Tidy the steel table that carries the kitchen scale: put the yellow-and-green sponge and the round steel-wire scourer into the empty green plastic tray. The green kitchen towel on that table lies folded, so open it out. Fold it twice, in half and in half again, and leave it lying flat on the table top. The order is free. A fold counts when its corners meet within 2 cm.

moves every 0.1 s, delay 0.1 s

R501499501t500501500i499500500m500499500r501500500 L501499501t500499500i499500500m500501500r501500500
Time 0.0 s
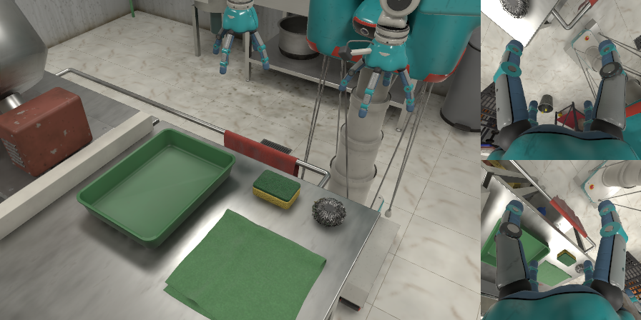C541 R500614476499600500583500444126t500427623i572500623m500572623r428500623e468570540 L572615432500600501417500555126t500573623i573500623m500427623r427500623e640556410

R503501495499500500500t500509500i495500500m500495500r505500500 L501498494499498502500t500491500i491500500m500509500r509500500
R507505485498500500500t500505500 L502498483497495505500t500488500i488500500m500512500r512500500
R511509474496500501500t500504500i496500500m500496500r504500500 L503498471496492508500t500489500i489500500m500511500r511500500
R514512465494500501500t500502500i496500500m500496500r504500500 L503498461494489510500t500492500i490500500m500510500r510500500
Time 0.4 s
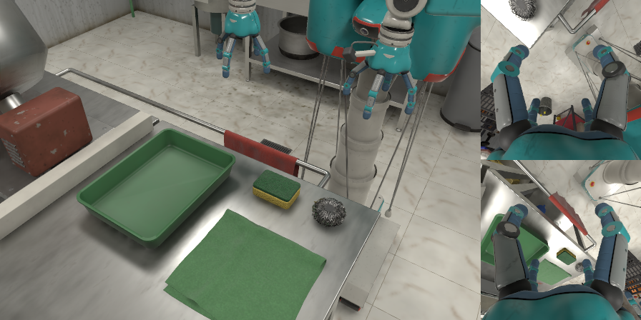C541 R501615471499600498583499444120t500434623i568500624m500568624r432500624e468571537 L572615427496600498414497551112t500563623i563500624m500437624r437500624e643556410

R516514460493500501500t500503500i496500500m500496500r504500500 L503498456493487512500t500494500i496500500m500504500r504500500
R516515458493500501500 L503498456493487512500t500495500i496500500m500504500r504500500
R517515458493500501500t500499500i499500500m500499500r501500500 L504498456493487512500t500503500i495500500m500505500r505500500
R517515459493500501500t500506502i489500502m500489502r511500502 L503497456493487512500t500494501i481500500m500519500r519500500
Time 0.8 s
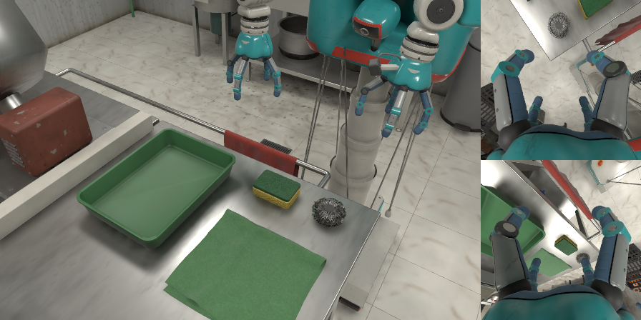C541 R508622454498599489583495445113t500436624i563500624m500563624r437500624e473575525 L572615408480597486407486535098t500555624i557500623m500443623r443500623e653557408

R516515459493500501500t500501500i499500500m500499500r501500500 L503498456493487512500t500499500i499500500m500501500r501500500
R516515459493500501500t500507501i489500501m500489501r511500501 L503498456493487512500t500489499i488500499m500512499r512500499
R514512466494500501500t500498499i504500499m500504499r496500499 L503498456493487512500t500501499i508500499m500492499r492500499
R511508475495500501500t500498499r496500499 L503497457493487512500e512504500
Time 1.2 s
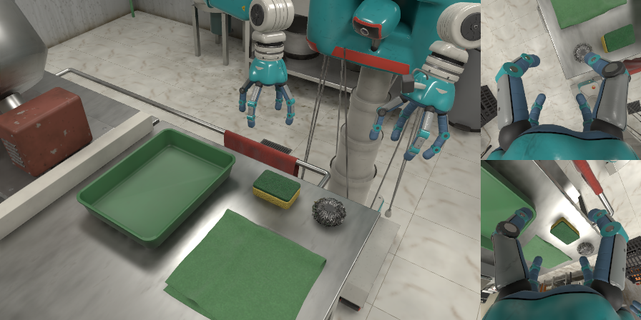C541 R514629436497598480583491445103t500440624i557500625m500557625r443500625e481580512 L573614388468590472406472519083t500550624i546500623m500454623r454500623e662560407

R506504486 L503498463494489511500
R502501495 L502497472495492508500
Ri502500499m500502499 L501498483497495505500i502500500m500498500r498500500
hold
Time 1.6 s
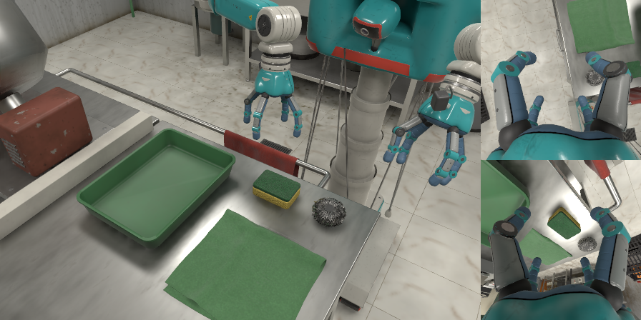C541 R516631430496597476583490445111t500438623i562500624m500562624r438500624e485582507 L574614373461583460408461508095t500554623i554500623m500446623r446500623e666562407

hold
L501498501
hold
hold
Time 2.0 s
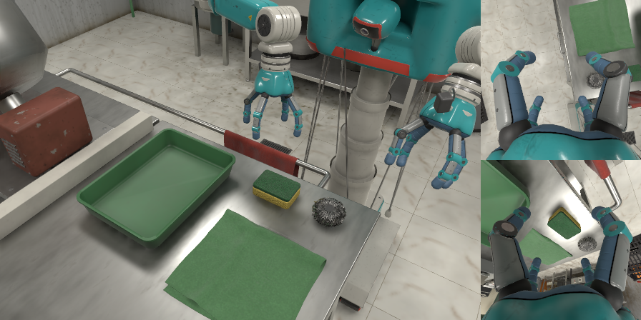C541 R516631430496597476583490445112t500437623i563500623m500563623r438500624e485582507 L574614372460582459409460507095t500554623i555500623m500445623r445500623e666563407

R501498501
R501497502 L501497502
hold
hold
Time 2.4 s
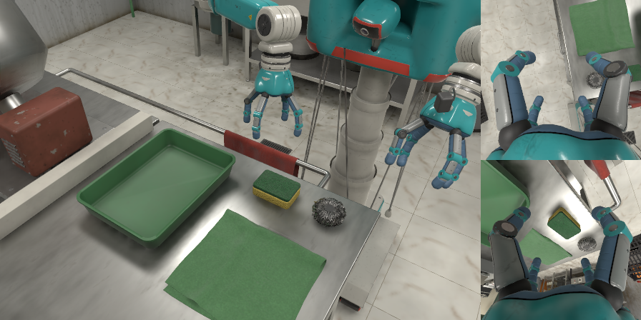C541 R516631430496597476583490445112t500437623i563500623m500563623r438500624e485582507 L574614373460582459409460507095t500554623i555500623m500445623r445500623e666563407

hold
L500498501
hold
R501498501
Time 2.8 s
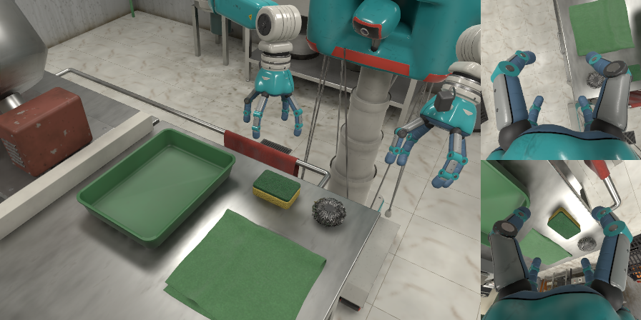C541 R516631430496597476583490445112t500437623i563500623m500563623r438500624e485582507 L574614373460582459409460507095t500554623i555500623m500445623r445500623e666563407

Re499499500 Le500503500
Re499501500 L501498501e501505501
R500498501 Le501506501
Re499505500 Le501506501
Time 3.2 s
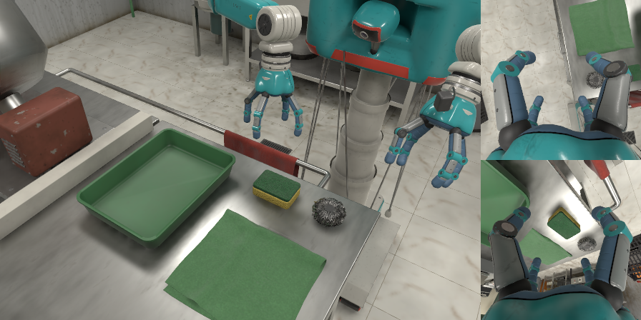C541 R517631430496597476583490445112t500437623i563500623m500563623r438500624e485582507 L574614373461582459409460507095t500554623i555500623m500445623r445500623e666564407

Re499506500 Le500507501
Re500508499 Le500509501
Re500508499 Le500509501
R500497500e500508499 L500497501e500510501
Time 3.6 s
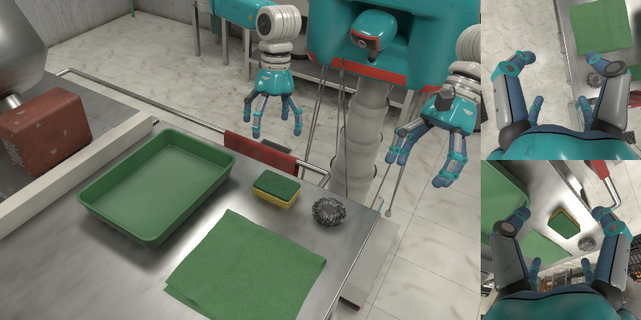C541 R517631430496597476583490446112t500437623i563500623m500563623r438500624e485585507 L574613373460582459409460507095t500554623i555500623m500445623r445500623e666567408

Re500509499 Le500512501
Re500510499 Le500512501
Re500511499 Le500513501
Re500511498 Le500513501
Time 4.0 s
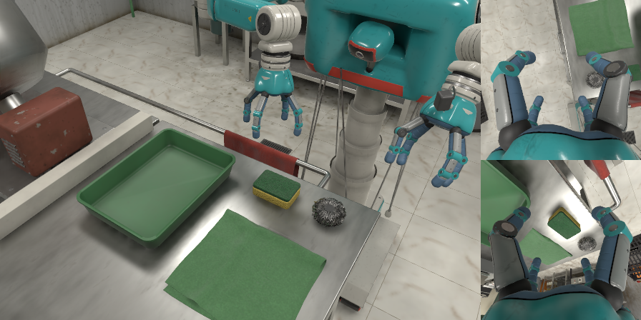C541 R516630430496597476583490446112t500437623i563500623m500563623r438500624e485589506 L574613373460582459409460507095t500554623i555500623m500445623r445500623e666572408

Re500511498 L501498501e499514501
Re500510498 Le499514501
Re501511498 Le499514501
Re501511498 Le498514501
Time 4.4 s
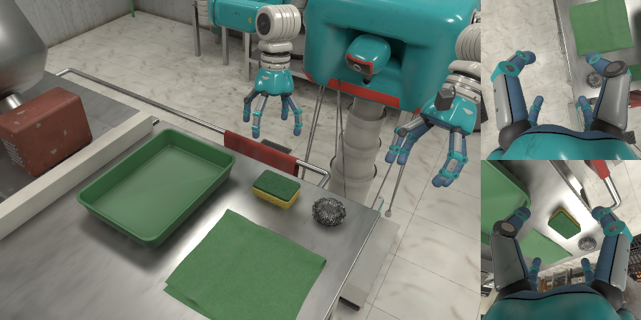C541 R516630430496597476583490445112t500437623i563500623m500563623r438500624e485593506 L574613373460582459409460507095t500554623i555500623m500445623r445500623e666577408

Re501511498 Le498514501
R501498500e501511497 Le498515500
Re501510498 Le498513500
Re501509498 Le498512500
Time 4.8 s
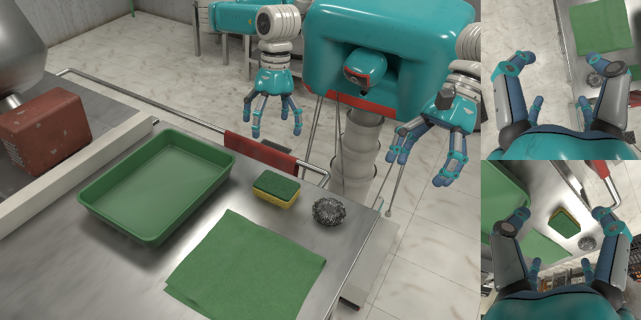C541 R517630430496597476583490446112t500437623i563500623m500563623r438500624e486598504 L574613373460582459409460507095t500554623i555500623m500445623r445500623e665584409

R500499501e501509498 Le498511501
Re501510498 L501499501e497512501
Re502511497 L501500501e497514500
Re502510497 Le496514500
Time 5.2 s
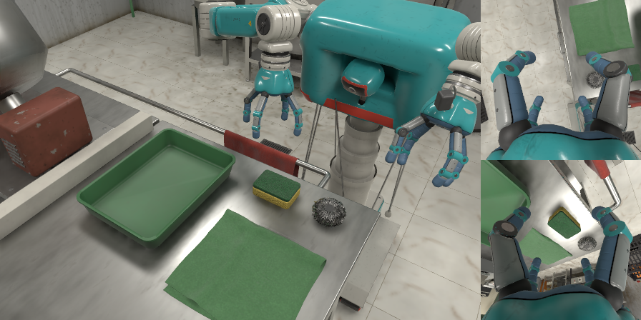C541 R517631430496597476583490446112t500437623i563500623m500563623r438500624e486602503 L574613373460582459409460507095t500554623i555500623m500445623r445500623e663588409

Re502510497 Le495514500
R500499501e502510497 Le496513500
R500499500e501507498 Le497509500
Re501506499 Le498507500
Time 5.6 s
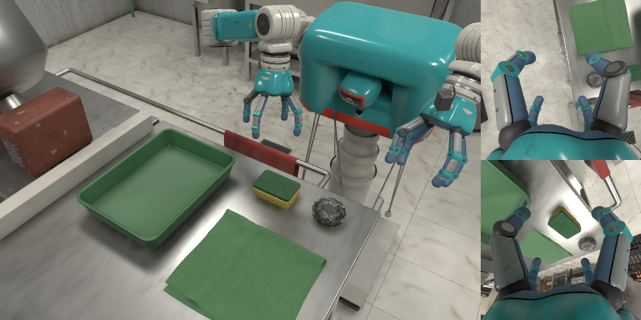C541 R516631430497597476583490446112t500437623i563500623m500563623r438500624e487606502 L574613373460582459409460507095t500554623i555500623m500445623r445500623e661594409

Re501505499 Le498507500
hold
Re500503499 L500500500e499504500
R501500501 Le500503500
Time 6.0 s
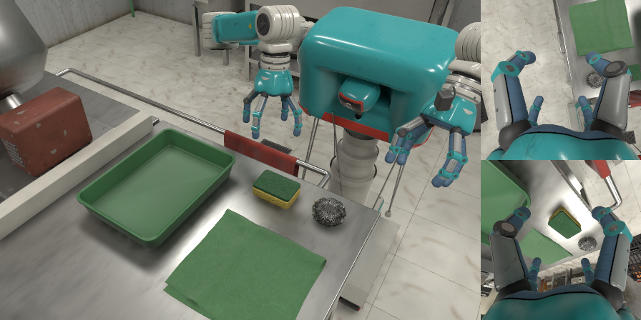C541 R516630430496597476583490446112t500437623i563500623m500563623r438500624e488608502 L574613373460582459409460507095t500554623i555500623m500445623r445500623e660597409

L501500501
hold
hold
hold
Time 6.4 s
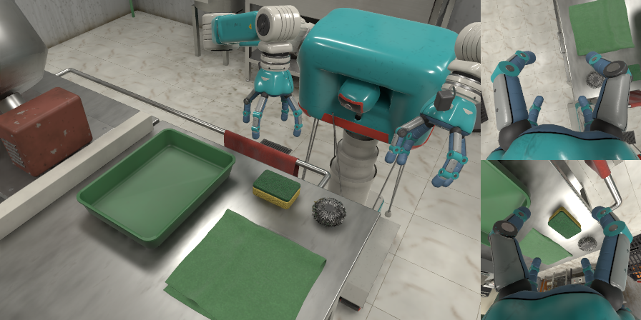C541 R517631430496597476583490446112t500437623i563500623m500563623r438500624e488609501 L574613373460582459409460507095t500554623i555500623m500445623r445500623e660597409

R500499501
R501500498
R503504490
R506510479501500500500
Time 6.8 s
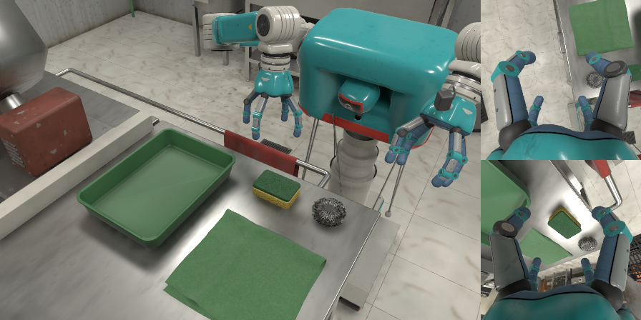C541 R517631429496597476583490446112t500437623i563500623m500563623r438500624e488609501 L574613373460582459409460507095t500554623i555500623m500445623r445500623e660597409

R509517469502500500500
R510524466
R508532473501500500500
R504536484
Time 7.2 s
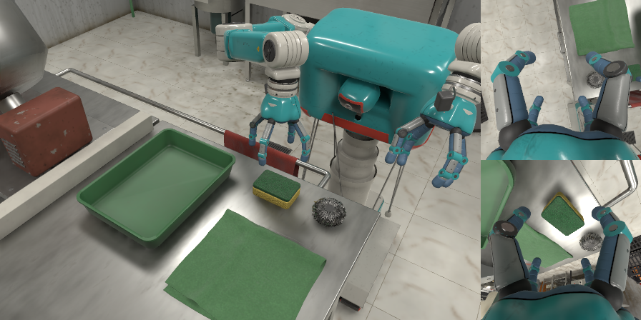C541 R520640416497598479583491445112t500437623i563500623m500563623r438500624e497612493 L574614373460582459409460507095t500554623i555500623m500445623r445500623e660597409

R501530493
R501521498
R501510500
hold
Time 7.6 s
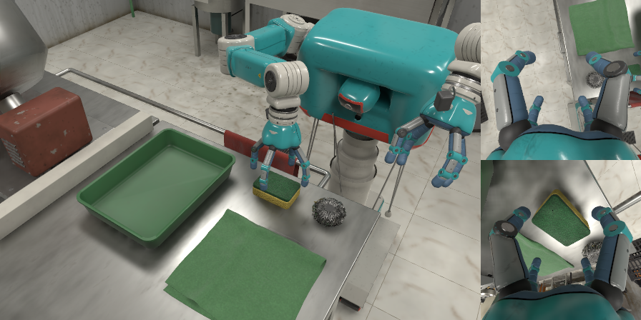C541 R521652413497598479583491445112t500437623i563500623m500563623r438500624e498619490 L574614373460582459409460507095t500554623i555500623m500445623r445500623e660597409

hold
R500510500
R499521499
R499524499
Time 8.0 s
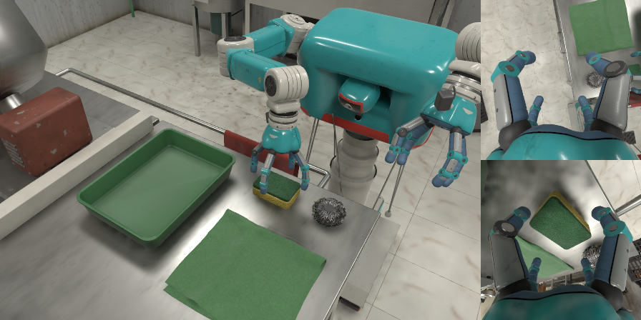C541 R521656413497598479583491445112t500437623i563500623m500563623r438500624e498620490 L574614373460582459409460507095t500554623i555500623m500445623r445500623e660597409

R500521500e496510501
R501520501e497507500
R501517501e497509501
R500516501
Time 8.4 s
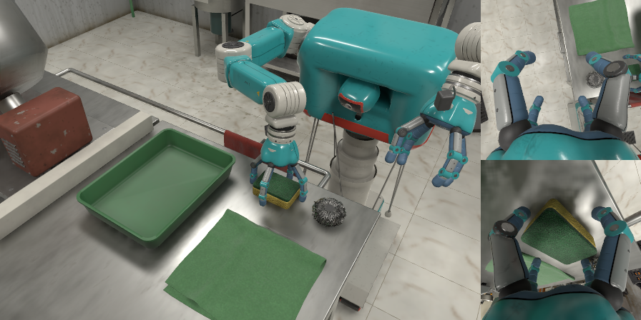C541 R520663413497598479583491445112t500437623i562500622m500563623r438500624e496624490 L574613373460582459409460507095t500554623i555500623m500445623r445500623e660597409

hold
Ri503500502
hold
Rt500505500i493500502m500496500r503500500
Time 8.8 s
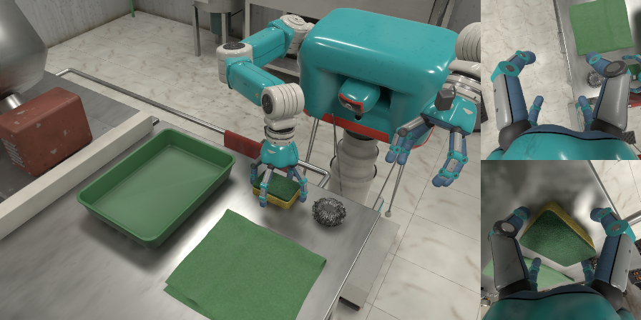C541 R521664413499598481583490445112t500437623i560500622m500563623r438500624e497625490 L574614373460582459409460507095t500554623i555500623m500445623r445500623e660597409

Rt500512500i485500502m500488500r511500500
Rt500512500i485500501m500488500
R498512498497500503500i484500502m500488500r511500500
Rt500505500i483500502m500488500r511500500
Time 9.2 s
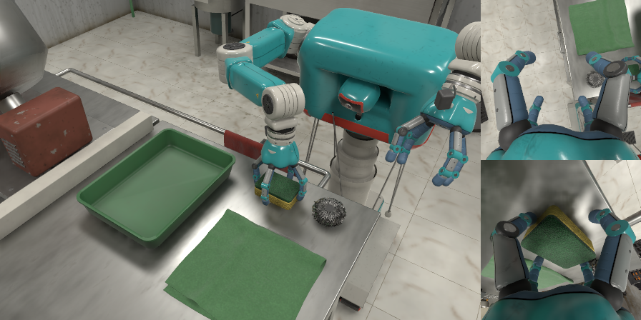C541 R521664414500598482583490446092t500448623i557500621m500553623r447500624e497625490 L574613373460582459409460507095t500554623i555500623m500445623r445500623e660597409

R497511497m500488500r511500499
Rt500506500m500489500r505500500
Rt500508500m500495500r505500500
Rt500509500m500495500
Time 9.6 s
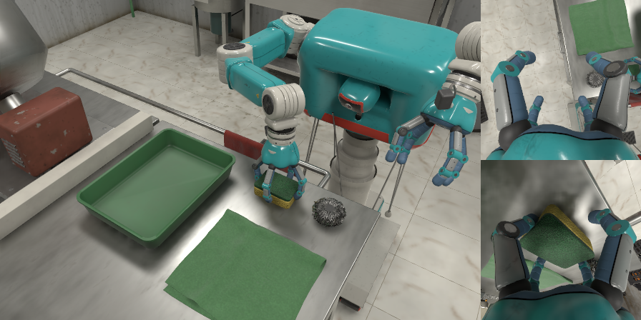C541 R521664414500598482584491446082t500450623i557500621m500546623r457500623e497625490 L574613373460582459409460507095t500554623i555500623m500445623r445500623e660597409

Rt500509500r503500500
Rt500497500i495500503
Rt500502499i488500502m500493499r506500499
Rt500506499i483500502m500488499r511500498
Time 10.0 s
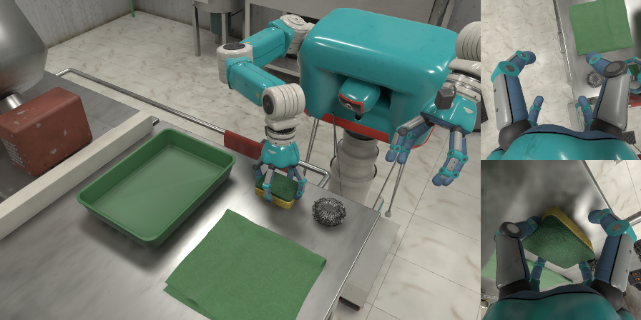C541 R521664414500598482583490446081t500452624i557500621m500546623r460500623e497625490 L574613373460582459409460507095t500554623i555500623m500445623r445500623e660597409

hold
hold
Rt500507500i481500502m500490499r506500499
Rr506500499
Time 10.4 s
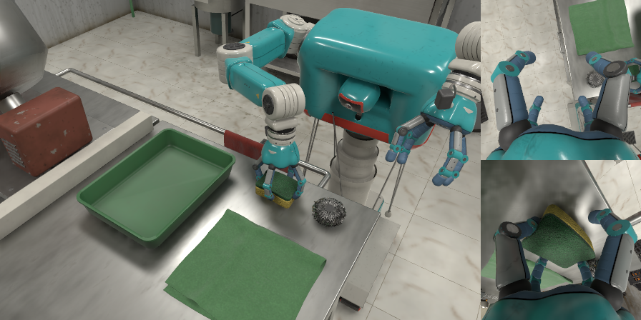C541 R521664414500598482584491446074t500455623i557500620m500542623r467500622e497625490 L574613373460582459409460507095t500554623i555500623m500445623r445500623e660597409

Ri481500502m500490498
Rt500506499i482500502m500490498r506500499
R496508497t500507499m500490499
R496499497i486500502m500490499r506500499
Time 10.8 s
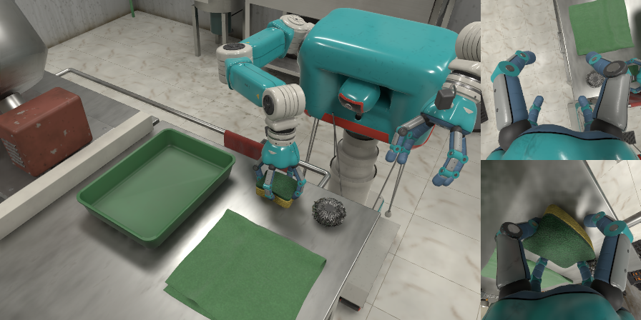C541 R521664413499598482583490446070t500457623i548500620m500540623r469500622e497626490 L574613373460582459409460507095t500554623i555500623m500445623r445500623e660597409

R497487498t500507499i489500502m500489499r506500499
R499472499i493500501r506500499
R501461501
R501465501i498500500m500492499r503500500
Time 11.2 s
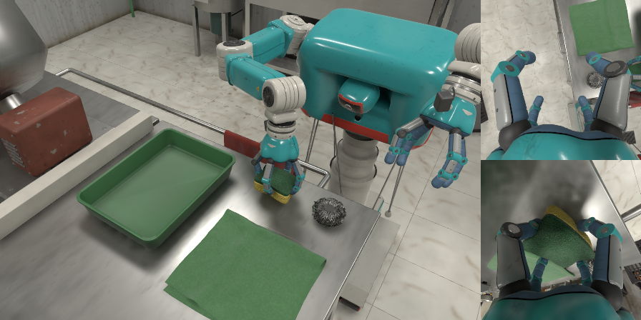C541 R520657413497598480583491446067t500458623i539500623m500539623r470500622e497623490 L574614373461582459409460507095t500554623i555500623m500445623r445500623e660597409

R500475500t500504500i499500500m500494499r502500500
R500486500i501500500m500495499r501500500
Rt500503500i501500500m500496500r501500500
Ri501500500r501500500
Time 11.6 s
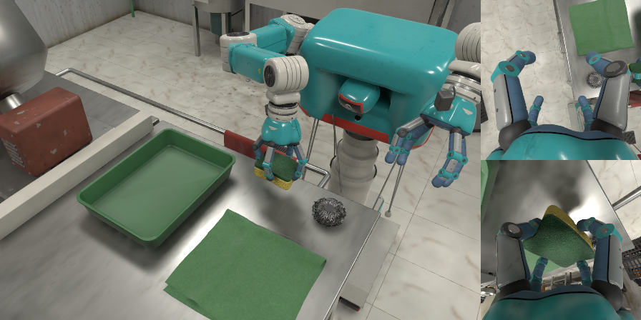C541 R520648413497598479583491446069t500457623i540500623m500540623r469500623e500617489 L574614373460582459409460507095t500554623i555500623m500445623r445500623e660597409

Ri501500500
Rt500505500i499500500m500492499r504500499
Rt500506499i496500499m500490498r506500498
R494497501t500508499i494500499m500488498r507500498
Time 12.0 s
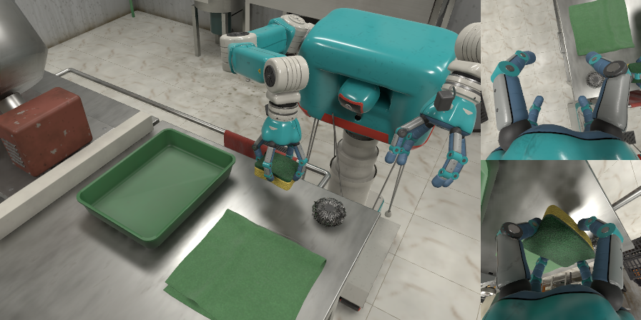C541 R520648413497598479583491446071t500457623i541500623m500541624r468500623e500617489 L574614373460582459409460507095t500554623i555500623m500445623r445500623e660597409

R483495500
R470493500t500506500i497500500m500491499r505500499
R459491501499500501500t500504500i500500501m500493499r503500500
R453491502498500502500r502500500
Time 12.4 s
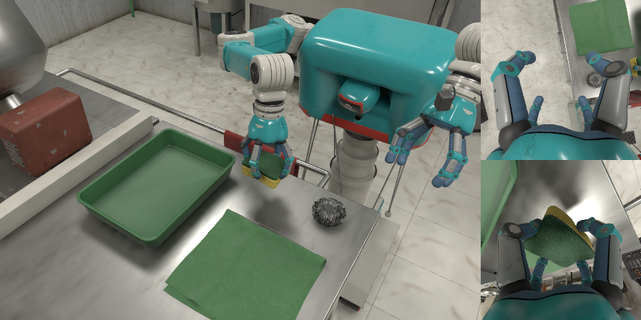C541 R511646412497598479583491446067t500459623i539500623m500539623r469500623e498616490 L574614373460582459409460507095t500554623i555500623m500445623r445500623e660597409

R451494502497501504500t500503499i501500500m500495499
R452497503496501505500r502500500e485497512
R451498504495501506500t500503500i501500500r501500500
R451497505494500506500t500504500r502500499
